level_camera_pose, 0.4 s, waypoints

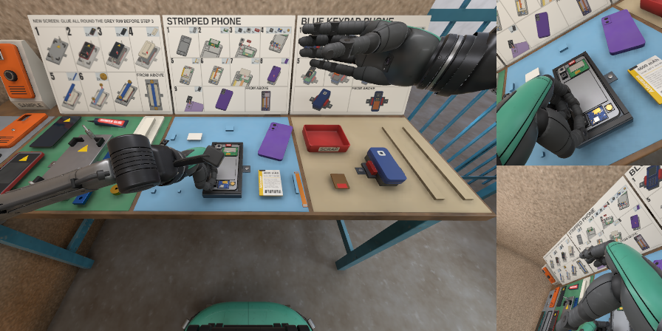R 99 84 299, -100 1 0, 1 10 100, 96, tips 15 -12 123, 21 106 124, 4 106 125, -13 107 122, -28 104 102. L -86 372 262, 24 97 -1, -5 0 -100, 0, tips 17 -40 107, 19 -52 108, 7 -44 74, -10 -40 66, -22 -39 59. Base. Head 0 38. Camera 1220, 0 76 64, 100 0 0
R525521325400501500501510600096t500500500i500500500m500500500r500500500l500500500 L479593315524597499495500400000t500500500i500500500m500500500r500500500l500500500 B500500500 E500500

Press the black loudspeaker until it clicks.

L479597315524597499496500400000t501497497i500503498m500500497r500500497l501500497
